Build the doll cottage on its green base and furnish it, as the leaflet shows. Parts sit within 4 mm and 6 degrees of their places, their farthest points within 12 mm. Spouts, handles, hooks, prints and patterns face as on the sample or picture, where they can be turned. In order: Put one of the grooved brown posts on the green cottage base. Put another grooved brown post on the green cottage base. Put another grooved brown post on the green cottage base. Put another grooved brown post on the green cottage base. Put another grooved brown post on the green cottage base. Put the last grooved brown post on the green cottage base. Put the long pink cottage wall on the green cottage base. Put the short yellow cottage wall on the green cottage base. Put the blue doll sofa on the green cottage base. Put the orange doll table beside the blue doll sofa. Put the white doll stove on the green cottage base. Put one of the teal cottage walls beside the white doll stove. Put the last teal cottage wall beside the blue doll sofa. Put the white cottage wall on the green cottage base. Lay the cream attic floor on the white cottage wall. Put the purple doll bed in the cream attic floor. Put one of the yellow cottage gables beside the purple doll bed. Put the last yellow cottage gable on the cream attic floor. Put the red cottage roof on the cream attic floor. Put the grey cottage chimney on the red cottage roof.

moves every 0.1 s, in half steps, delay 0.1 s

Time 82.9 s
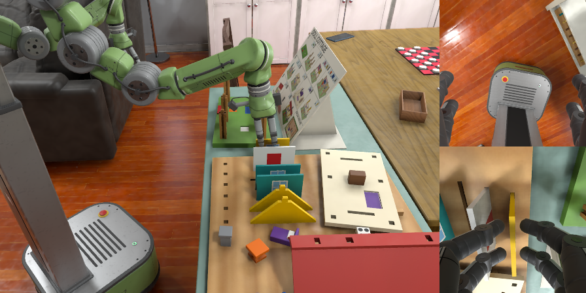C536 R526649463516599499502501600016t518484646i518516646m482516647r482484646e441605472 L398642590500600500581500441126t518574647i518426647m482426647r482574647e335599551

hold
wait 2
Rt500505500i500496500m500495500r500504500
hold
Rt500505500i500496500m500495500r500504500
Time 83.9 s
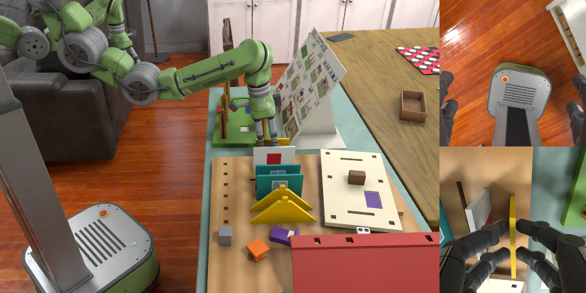C536 R526649464516599499502501600003t518491647i518510647m482510648r482490647e441605472 L398642590500600500581500441126t518574647i518426647m482426647r482574647e335599551

Rt500504498i500495498m500493497r500505498
Rt500511495i500485493m500484492r500514493
Rt500517492i500477488m500475487r500521488
Rt500517491i500476487m500474485r500523487
Rr500522488
Rm500475486
hold
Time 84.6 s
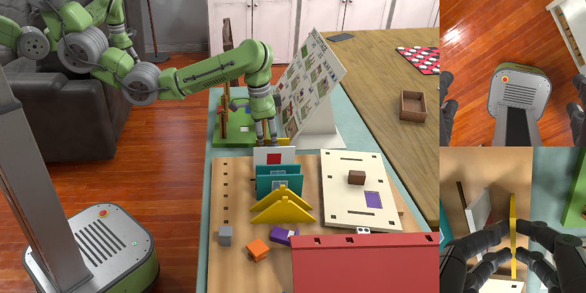C536 R526649463516599499502501600000t518493646i518509646m482508647r482492646e441605472 L398642590500600500581500441126t518574647i518426647m482426647r482574647e335599551

R496496499500500500500t500516492
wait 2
R498498500
hold
R498492500
R498484500
R498464502
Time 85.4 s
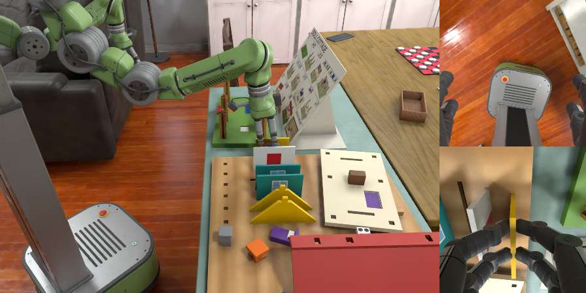C536 R526648463515599499502501600000t518493646i518509646m482508647r482492646e442605472 L398642590500600500581500441126t518574647i518426647m482426647r482574647e335599551

R497444505500496500500
R496424511500488500500
R497416519500480500500
R500412533500468500500
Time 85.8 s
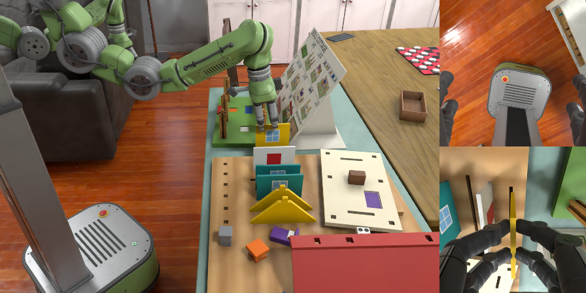C536 R526633466516599500494501600000t518493646i518509646m482508647r482492646e444599472 L398642590500600500581500441126t518574647i518426647m482426647r482574647e335599551

R500414543500454500500
R499426553500446502500
R500440557500440502500
R500462559500438500500
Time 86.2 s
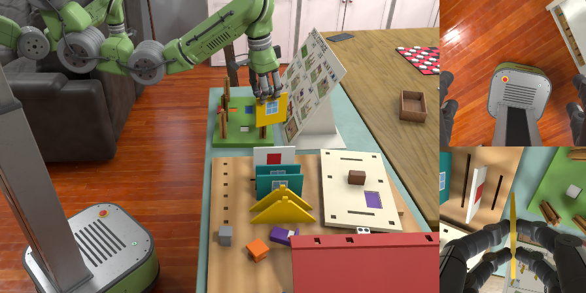C536 R526617477514599506456500590000t518493646i518509646m482508647r482492646e448589475 L398642590500600500581500441126t518574647i518426647m482426647r482574647e335599551

R500482557502438500500
R500492559502438500500
R500496559500438500500
R500498559500438500500
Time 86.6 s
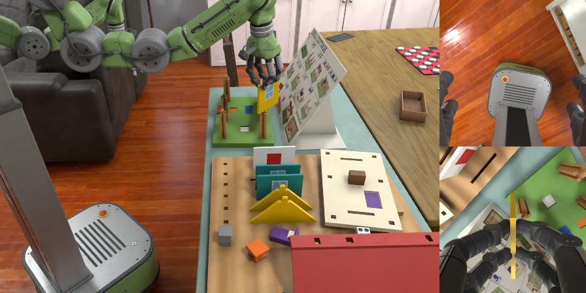C536 R527615490509599512420500560000t518493646i518509646m482508647r482492646e450584479 L398642590500600500581500441126t518574647i518426647m482426647r482574647e335599551

R498498557500440500500
R499496553502444498500
R499498549502450498500
R499502537500462500500
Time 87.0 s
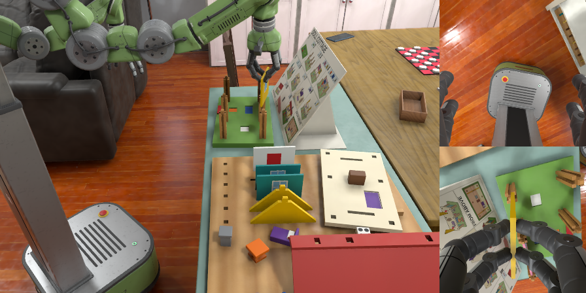C536 R527615502503599515402500521000t518493646i518509646m482508647r482492646e453580483 L398642590500600500581500441126t518574647i518426647m482426647r482574647e335599551

R498508525500474500500e502480510 Le502502502
R499510514502486500500
R497510505
R496506501500498498500
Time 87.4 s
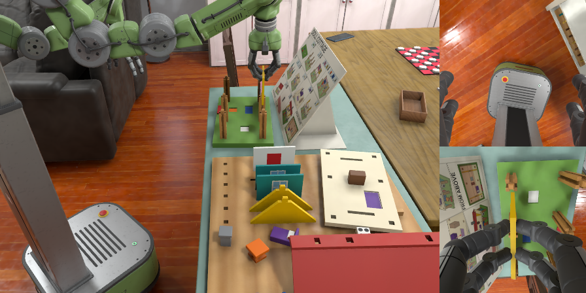C536 R527618506501599516400499508000t518493646i518509646m482508647r482492646e453578485 L399642590500600500581500441126t518574647i518426647m482426647r482574647e335600551

hold
hold
hold
R498502498
R500506498500498502500
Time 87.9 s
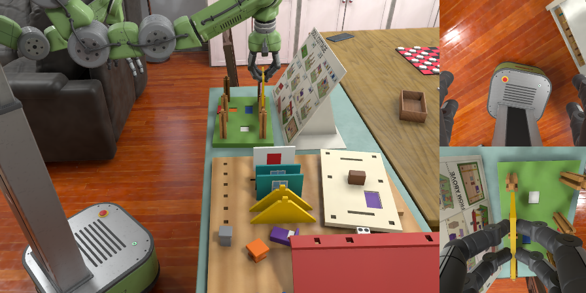C536 R527618506502599515400500508000t518493646i518509646m482508647r482492646e453578485 L398642590500600500581500441126t518574647i518426647m482426647r482574647e335600551

R500508498
R498508500
R496508501
R496508501
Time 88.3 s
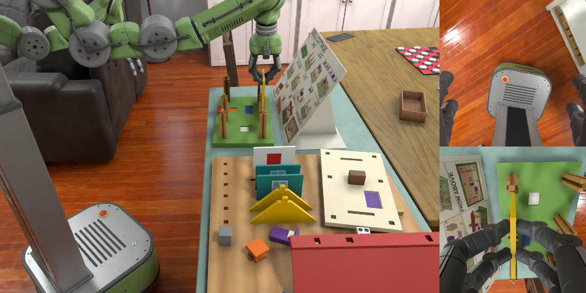C536 R528621506500599515400499507000t518493646i518509646m482508647r482492646e453579485 L399642590500600500581500441126t518574647i518426647m482426647r482574647e335600551

R496508501
R496508501
R498508498
R498508498
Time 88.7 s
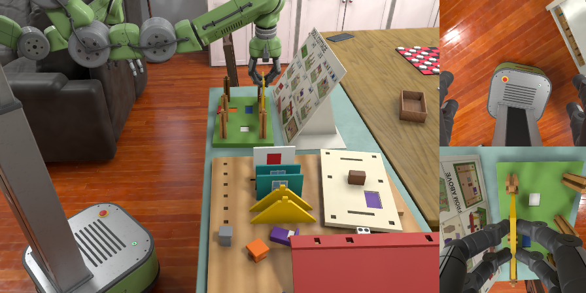C536 R527623506500599515400499507000t518493646i518509646m482508647r482492646e453580485 L398642590500600500581500441126t518574647i518426647m482426647r482574647e335600551

hold
hold
hold
R498510500
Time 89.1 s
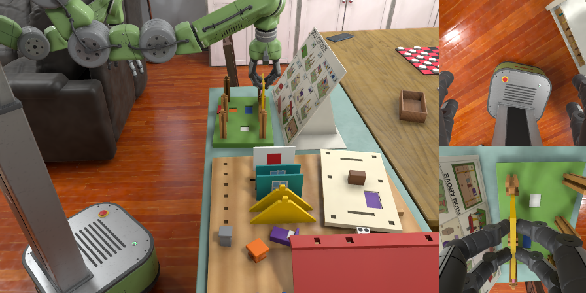C536 R528624506500599515400499507000t518493646i518509646m482508646r482492646e453581485 L399642590500600500581500441126t518574647i518426647m482426647r482574647e335600551

R498522500i500476486m500476487
R496534501
R496544501
R498550500
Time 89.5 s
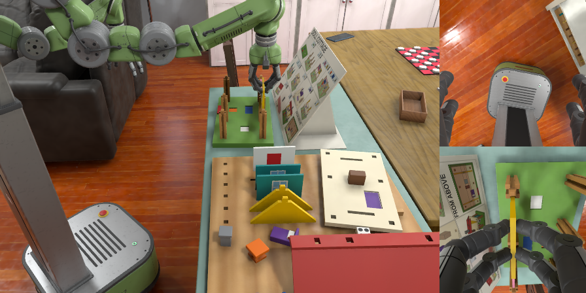C536 R527630506500599515400499507000t518493646i518509646m482508647r482492646e452585485 L398642590500600500581500441126t518574647i518426647m482426647r482574647e335600551

R498550498
R498546498
R496540499
R496530501
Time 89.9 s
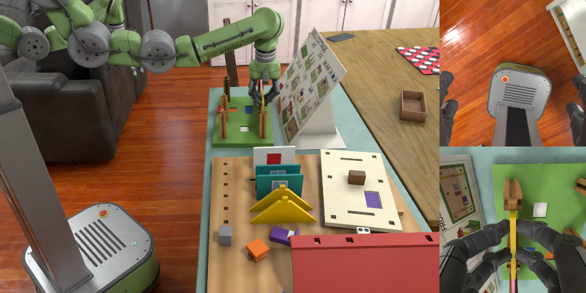C536 R528641506500599515400499507000t518493646i518509646m482508647r482492646e451590485 L399642590500600500581500441126t518574647i518426647m482426647r482574647e335600551

R498520500
R498514500
R496510499500498500500
R496504499
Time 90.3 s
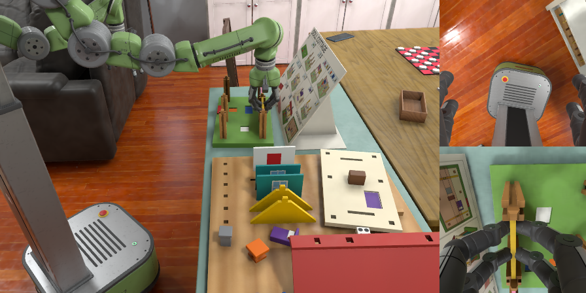C536 R528646506500599515400499506000t518493646i518509646m482508646r482492646e451591485 L398642590500600500581500441126t518574647i518426647m482426647r482574647e335600551

hold
hold
R498502500500500500500t500508496i500487494m500487494r500512494
R498500500t500501500i500499500m500499500r500501500
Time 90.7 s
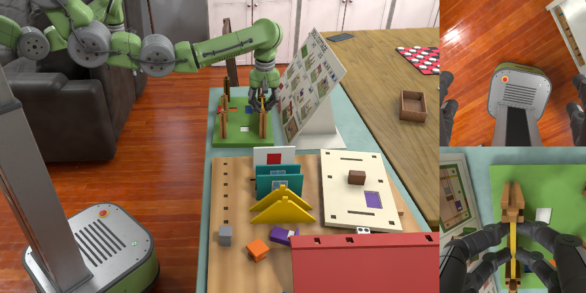C536 R527646506500599516400499506000t518493646i518509646m482508646r482492646e451591484 L398642590500600500581500441126t518574647i518426647m482426647r482574647e335600551

Rt500499500i500501500m500501500r500499500
Rt500499500i500501500m500501500r500499500
Rt500498500i500501500m500502500r500498500
Rt500497500i500502500m500502500r500498500
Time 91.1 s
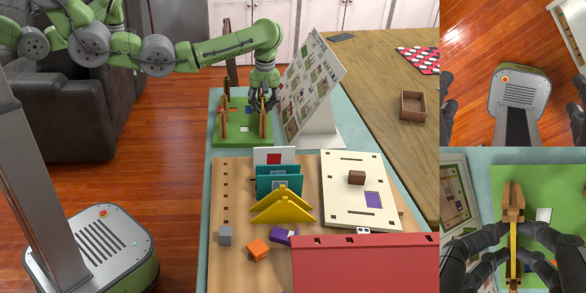C536 R528646506500599516400499506004t518491647i518511647m482510647r482490646e451591485 L398642590500600500581500441126t518574647i518426647m482426647r482574647e335600551

Rt500494500i500506500m500506500r500494500
R498496498i500505500r500495500
Ri500503500
Rm500501500
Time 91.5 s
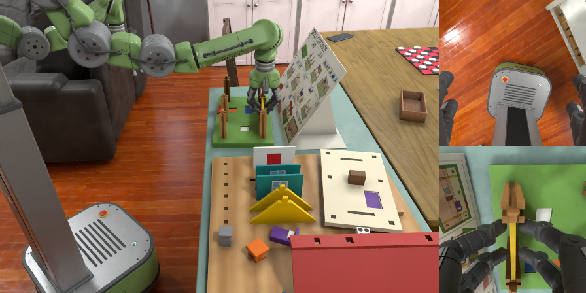C536 R528646506500599516400499506015t518485647i518516647m482515647r482485646e451591484 L398642590500600500581500441126t518574647i518426647m482426647r482574647e335600551

hold
hold
R498490500
R498482500
R496464499
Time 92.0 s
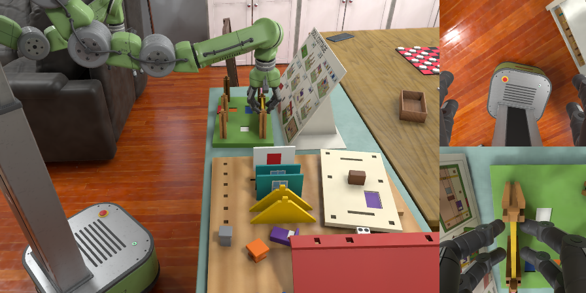C536 R528645506500599516400499506015t518484647i518516647m482516647r482484646e451590484 L399642590500600500581500441126t518574647i518426647m482426647r482574647e335600551

R495452493500502500500
R490454477500506500500
R485466460500508500500
R479482439500512500500
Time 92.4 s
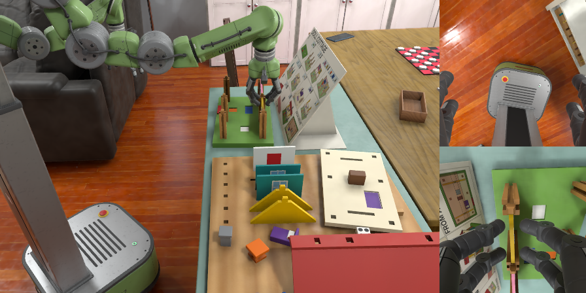C536 R526636501501599516400500510015t518484647i518516647m482516647r482484646e450588482 L398642590500600500581500441126t518574647i518426647m482426647r482574647e335600551

R474498421500516500500
R474516421500516500500
R478528435500514502500
R486524458500510502500
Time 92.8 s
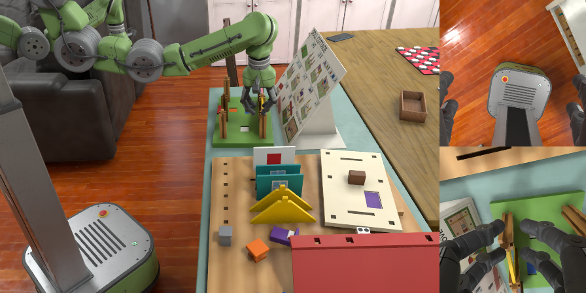C536 R521639485503599516402499521015t518484647i518516647m482516647r482484646e444592476 L398642590500600500581500441126t518574647i518426647m482426647r482574647e335600551

R492516479
R495508493
hold
hold
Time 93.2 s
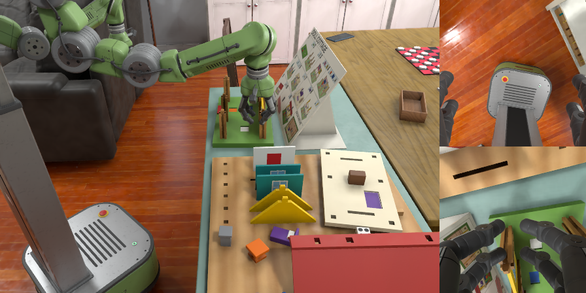C536 R521641482503599516403499523015t518484647i518516647m482516647r482484646e443594475 L398642590500600500581500441126t518574647i518426647m482426647r482574647e335600551

hold
R498498500 B500497500
B499489500
B497477500
B495466500
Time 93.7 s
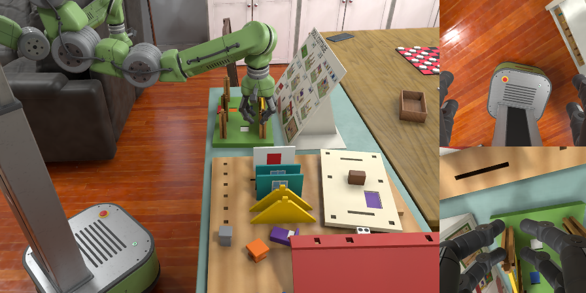C536 R522641481503599515403499523015t518484647i518516647m482516647r482484646e446594471 L400642588500600499581499441126t518574647i518426647m482426647r482574647e338600548

B494457500
B493450500
B493446500
B493446500
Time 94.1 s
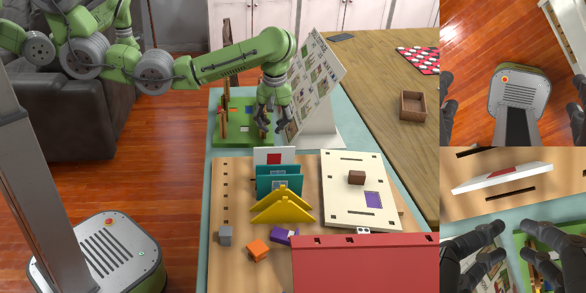C536 R534641464503599516403499523015t518484647i518516647m482516647r482484646e458594454 L412642571500600500581500441126t518574647i518426647m482426647r482574647e350600531

B493449500
B494455500
B495463500
B496472499
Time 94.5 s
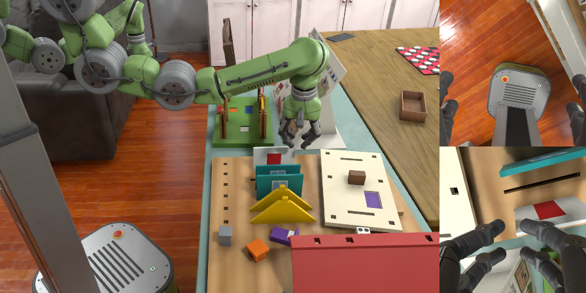C536 R548641446503599516403499523015t518484647i518516647m482516647r482484646e470594438 L425642554500600500581500441126t518574647i518426647m482426647r482574647e362600514

B497483499
hold
hold
R492486499500502500500t500499500i500501500m500501500r500499500 B500500500
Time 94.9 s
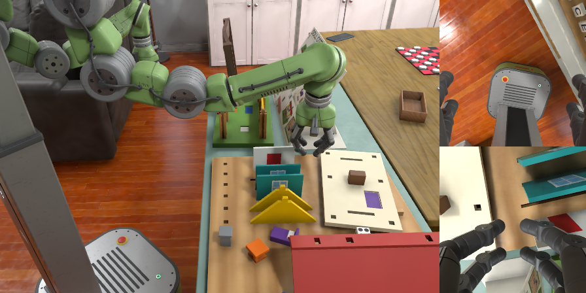C536 R551641441503599516403499523015t518484647i518516647m482516647r482484646e473594434 L429642549500600500581500441126t518574647i518426647m482426647r482574647e365600511

R492480487500506500500t500493500i500506500m500507500r500494500
R489476461498514500500t500488500i500511500m500511500r500489500
R479474439498522500500t500490500i500510500r500490500
R463482417496534501500
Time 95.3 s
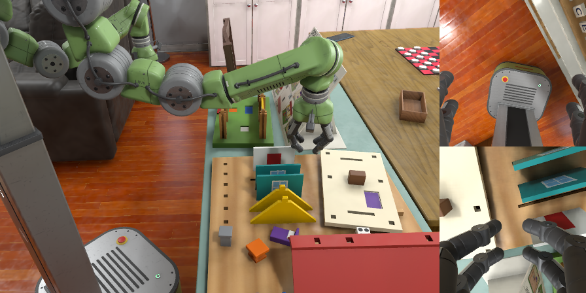C536 R549637436504599515405499530031t518476647i518523647m482523647r482477647e470593431 L429642549500600500581500441126t518574647i518426647m482426647r482574647e365600511

R453490399494544503500
R447496388494550503500
R446498382494552503500
R448500379495552505500
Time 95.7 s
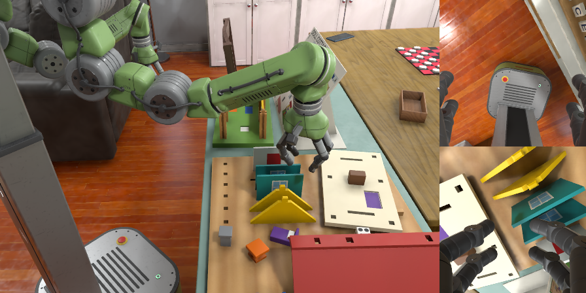C536 R539635413507599510420500560038t518473647i518527647m482527647r482473647e462595425 L429642549500600500581500441126t518574647i518426647m482426647r482574647e365600510

R449498377495552505500
R447500377495552507500
R447498377495552507500
R447498377495552507500
